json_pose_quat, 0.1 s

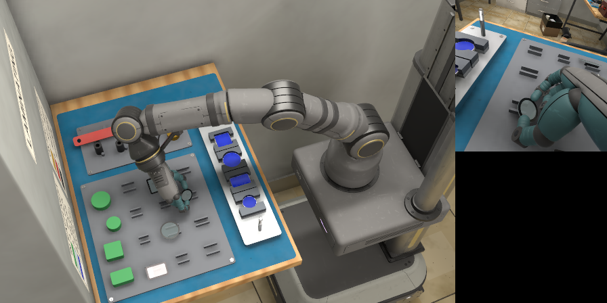R 487 16 829, -49 0 -87, 20 97 -11, 15, tips 14 19 91, 14 58 92, 6 37 58. Base. Camera 614 655 1980, -18 -52 -83, -94 33 0
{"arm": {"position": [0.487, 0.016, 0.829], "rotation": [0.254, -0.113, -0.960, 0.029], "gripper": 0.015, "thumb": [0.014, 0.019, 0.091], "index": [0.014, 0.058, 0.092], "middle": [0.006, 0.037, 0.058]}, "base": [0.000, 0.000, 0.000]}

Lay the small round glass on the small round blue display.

{"arm": {"position": [0.487, 0.016, 0.828], "gripper": 0.000, "thumb": [0.014, 0.022, 0.090], "index": [0.014, 0.053, 0.091], "middle": [0.006, 0.037, 0.055]}}
